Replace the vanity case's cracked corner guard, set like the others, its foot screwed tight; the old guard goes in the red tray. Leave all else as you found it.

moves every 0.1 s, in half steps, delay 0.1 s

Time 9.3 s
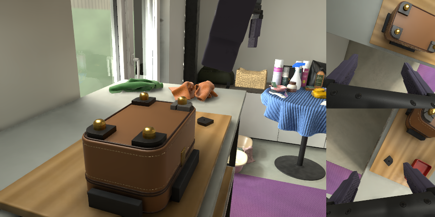C519 R549516429493599487405489472094e643465433 L516509324480597512520492598094e582427266

hold
R500506500 L500506500
R500520500e500518500 L500520500e500518500
R500536500e500536500 L500536500e500536500
R502544500e500544500 L502544500e500544500
R500544500e500542500 L500542500e500542500
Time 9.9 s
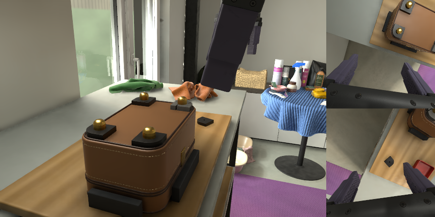C519 R549522429493599487405489472094e643469432 L516515324480597512520492598094e582431266

R500538500e500542500 L500538500e500540500
R500524500e500532502 L500524500e500530498
hold
hold
hold
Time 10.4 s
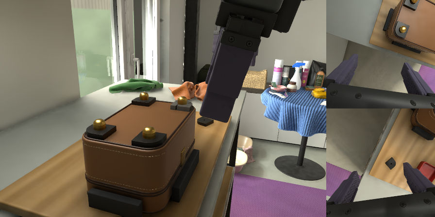C519 R549529429493599487405489471094e643478433 L516521324480597512521492598094e583440266

hold
hold
B503502502
B512507507
B524515514
B536522520
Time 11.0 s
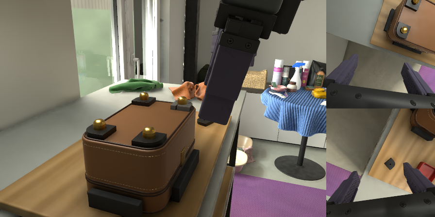C519 R547529428493599487405490471094e640478432 L515522323480597512520492598094e581440265

B544527525
B547529527
B545528526
B539524522
B528518516
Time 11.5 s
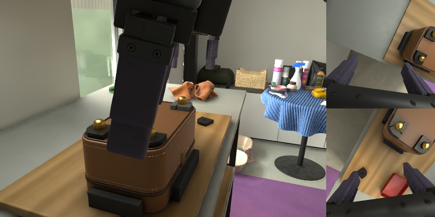C519 R516529412494599486408489462094e609478425 L493521304478597510510492599094e566440253

B515510509
hold
hold
hold
hold
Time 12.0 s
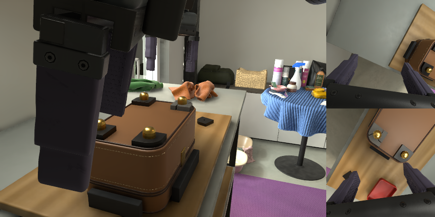C519 R506529406495599486409490459094e598478421 L487522297479597509507492599094e561440248

hold
hold
R505498506502480504500 L507502519496512500497
R513496513505458510495 L513504543492528499490
R520496524509432517500 L520508572490544499500
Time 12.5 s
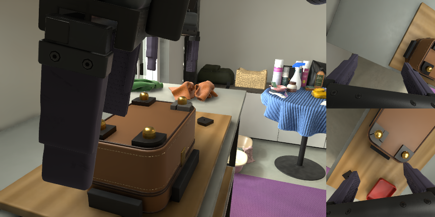C519 R506529406494599486412488454094e599478422 L487522298479597509511494599094e560440249

R526494528512412521492 L525510588486556499483
R529492533516404521500 L528510599486564497500e456526551
R529492535518400522497 L530510603486566497488e442510551
R527492532520398522500 L528508603486566497500e431498555
R530492531522400520497 L528508601488566497493e427490560
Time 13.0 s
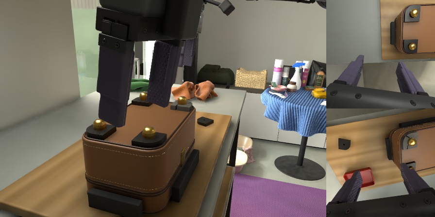C519 R513527414485598491476487404083e611481426 L494524323484599507560504580070e550446260

R529492533525400518500 L530510603488566495500e426488568
R527492532527400518496 L530510601488566495493e428484576
R527492532529400516500 L530510603490568495500e431478585
R529492533531400515497 L532510603492568495492e434472593
R529492533533402515500 L530510601493566493500e438468601
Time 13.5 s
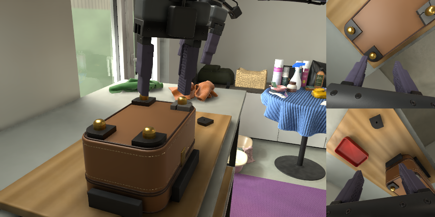C519 R521524423474596495567514427076e622482433 L502527351491600504596508527056e530442280

R529492533535402515497 L530510601493566493494e445466608
R527490532539404513500 L530508601495566494500e463478609
R527490532541404513497 L526508594497562494496
R529492533541404511500 L522506574497548494500
R529492533543406510496 L516504551498534496500
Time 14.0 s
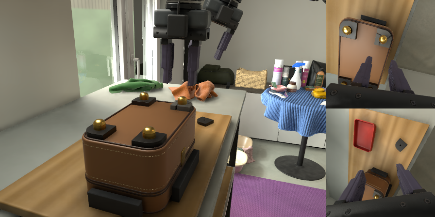C519 R529522431463593500591536519067e629479456 L509529378498600501594502465038e517436309

R528492530546410508500 L506502525500518498500
R528492530544414508500e494412628 L501500508
R522494522534432507500
R517496515526454504500
R507498509514476503500
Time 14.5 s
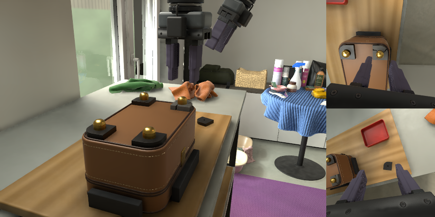C519 R537520440455589503542518589063e627458493 L512530385500600500587500450038e517436317

hold
hold
R500500500500500500500
L500502500
L500514502
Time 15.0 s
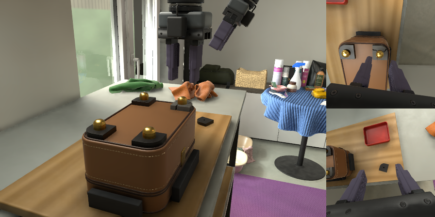C519 R538519441453588504532513594063e627454497 L512530385500600500587500450038e517436317

L500528504
L500540504
L500546504
L500542502
L498532500
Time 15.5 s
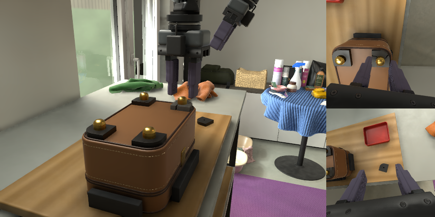C519 R538519441453588504532513594063e627454497 L511539386500600500587500450038e519439320

L500516500
hold
L500500500
L498500500500500500475
hold
hold
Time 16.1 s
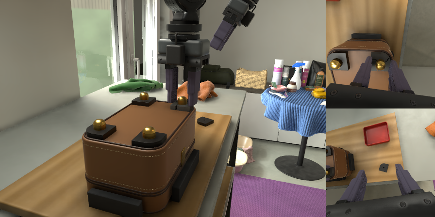C519 R538519441453588504532513594063e627454497 L511543386500600500587500450038e520441321

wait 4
L500500500500500500492
hold
hold
L500500500500456500500
L500500498500412500500
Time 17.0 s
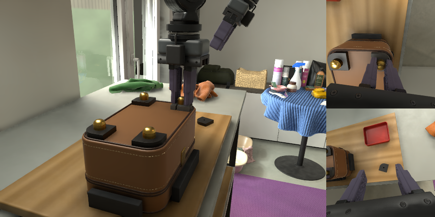C519 R538519441453588504532513594063e627454497 L511543386500600500587500450019e520441321

L500500498500396500500
L500500498500396500500
L500500500500396500500
L500500500500396500500
L500500500500396500500
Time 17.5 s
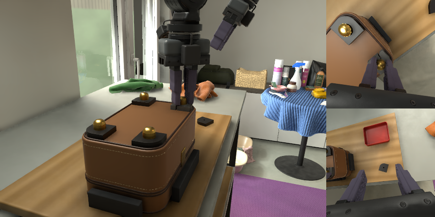C519 R538519441453588504532513594063e627454497 L511543386500600500592500539019e525448318

L500500500500396500500
L500500500500396500500
L500500500500396500500
L500500500500396500500
L498500500500396500500
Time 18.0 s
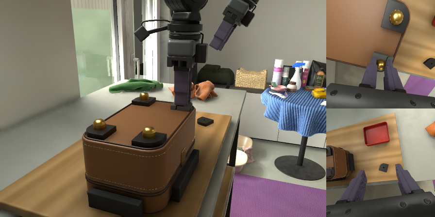C519 R538519441453588504532513594063e627454497 L512542386500600500517500599019e530454317

L498500500500396500500e528526504
L498500498500396500500
L498500498500394500500
L498500498500396500500
L498500498500396500500
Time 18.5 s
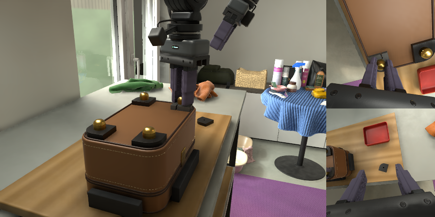C519 R538519441453588504532513594063e627454497 L511542386500600500426500568019e537461318

L498500498500396500500
L498500498500396500500
L498500498500396500500
L498500498500396500500
L498500498500396500500
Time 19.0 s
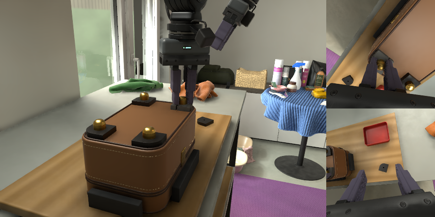C519 R538519441453588504532513594063e627454497 L511542386500600500403500475019e545467320

L498500498500396500500
L498500500500396500500e554528523
L498500500500396500500e584536529
L500500498500396500500e590536523
R498500500 L500500498500396500500
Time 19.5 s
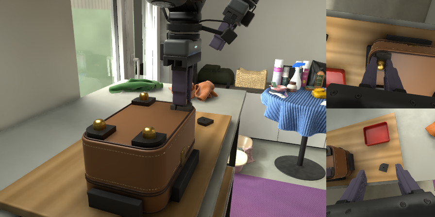C519 R538519441453588504532513594063e627454497 L511542386500600500468500405020e559474326

L500500496500396500500
L500500498500396500500
L500500498500396500500
L500500498500396500500
L500500498500396500500
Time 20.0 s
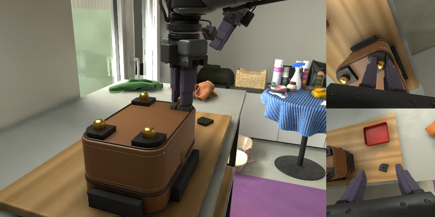C519 R537519441453588504532513594063e627454497 L511542386500600500562500422020e573478327

L500500498500396500500
L500500498500404500512
L500500498500440500500
hold
hold
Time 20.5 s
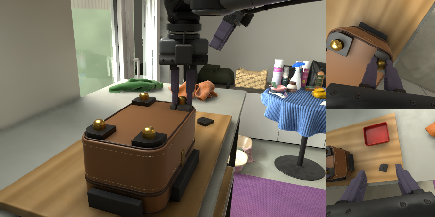C519 R537519441453588504532513594063e627454497 L511542386500600500600500496020e578480326

hold
hold
hold
hold
L500500500
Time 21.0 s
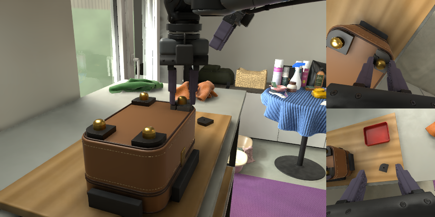C519 R537519441453588504532513594063e627454497 L511542386500600500600500497032e578480326

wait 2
L500500502500546500500
L500500502500592500500e480496502
L500500502500608500500
L500500500500608500500
L500500500500608500500
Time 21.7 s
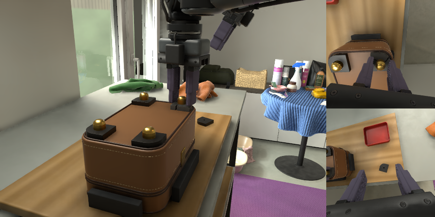C519 R537519441453588504532513594063e627454497 L511542386500600500577500436032e575479327

L500500498500610498500
L498500500500608498500e461488505
L500500502500608500500
L498500498500608500500e468490499
L500500498500608498500e486496503
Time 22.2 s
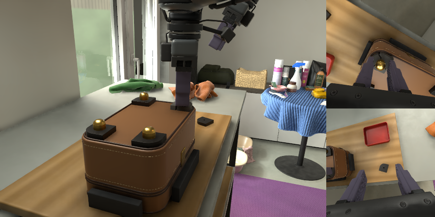C519 R537519441453588504532513594063e627454497 L511542386499600500483500401032e566476327

L500500500500608498500e498498506
L500500502500608500500e502498504
L502500500500608500500e502500502
L502500500500608500500e502500502
L500500500500610500500e500500500
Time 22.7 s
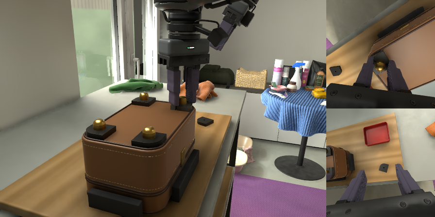C519 R537519441453588504532513594063e627454497 L511542386500600500407500464032e564476327

L500500500500610500500e496498500
L498500500500608500500e494498500
L498500500500608500500e498498500
L500500500500610500500e500500500
L502500500500610500500e500500498
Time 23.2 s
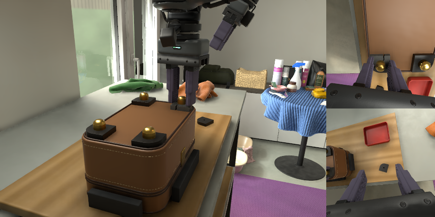C519 R537519441453588504532513594063e627454497 L511542386500600500422500562032e564476327

L500500500500610500500e502502498
L500500500500608500500e502502498
L502500500500608500500e500502498
L500500500500610500500e500502498
L498500500500610500500e502502498
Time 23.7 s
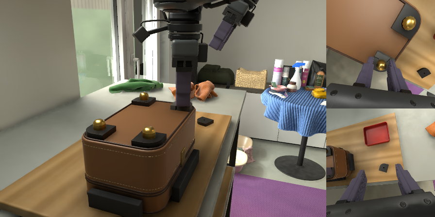C519 R537519441453588504532513594063e627454497 L511542386500600500514500599032e564476327

L500500500500608500500e502500500
L502498500500608500500e500500500
L500498500500610500500e494498498
L498500502500610500500e478492494
L498500502500606500481
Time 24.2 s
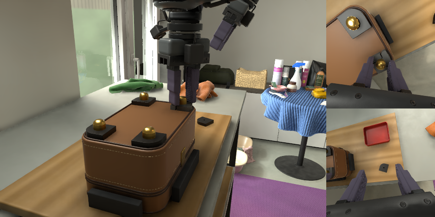C519 R537519441453588504532513594063e627454497 L511542386500600500593500537032e563475327

L498500498500582498500
L500500498500554498500
L502500500500528498500
L500500500
hold
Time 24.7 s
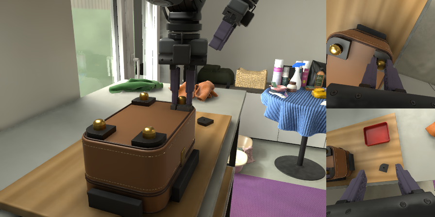C519 R537519441453588504532513594063e627454497 L511542386500600500598500482020e555472325

L500500500500500500490
L500500500500500500490
L500500500500500500491
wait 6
L500500500500456500500e529514508
L500500500500410500500
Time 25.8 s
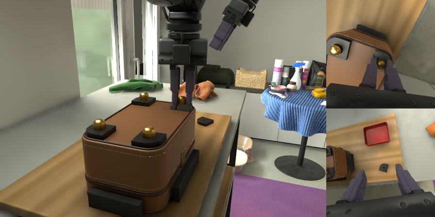C519 R537519441453588504532513594063e627454497 L511542386500600500599500486019e555472325

L500500498500394500500
L502500498500394500500
L500500498500394502500
L500500500500394500500
L500500498500394500500
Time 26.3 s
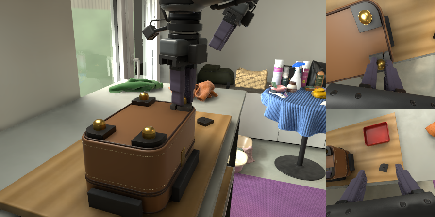C519 R538519441453588504532513594063e627454497 L511542386500600500566500575019e567477327

L500500498500394500500
L500500498500394500500
L500500498500394500500
L500500498500394500500
L500500498500394500500
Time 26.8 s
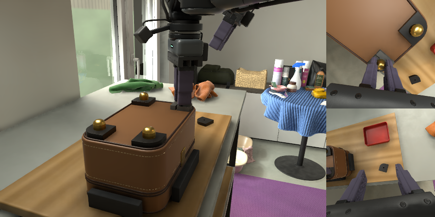C519 R537519441453588504532513594063e627454497 L511542386500600500472500596019e575479327

L500500498500396500500
L500500498500396500500
L500500498500394500500
L500500498500394500500
L500500498500394500500
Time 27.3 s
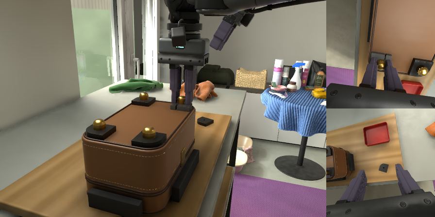C519 R537519441453588504532513594063e627454497 L511542387500600500404500528019e578480326

L500500498500394500500
L500500496500394500500
L500500496500394500500
L500500498500396498500
L500500498500396498500e492496521
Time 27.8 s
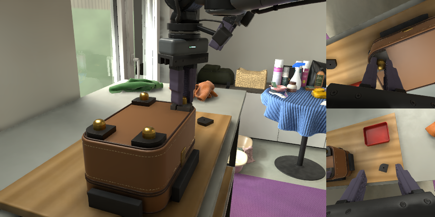C519 R537519441453588504532513594063e627454497 L511542386500600500425500433019e579480327

L500500498500396500500
L500500498500396500500
L500500498500394500500
L500500498500396500500
L500500498500396500500
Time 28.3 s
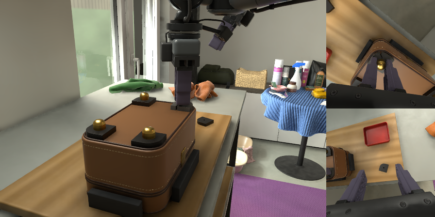C519 R537519441453588504532513594063e627454497 L511542386500600500516500401019e578478333

L500500500500396500500e496494520
L500500500500396500500e500498506
L500500500500396500500e500500500
L500500500500396500500e500500500
L500500500500402500512e500500500
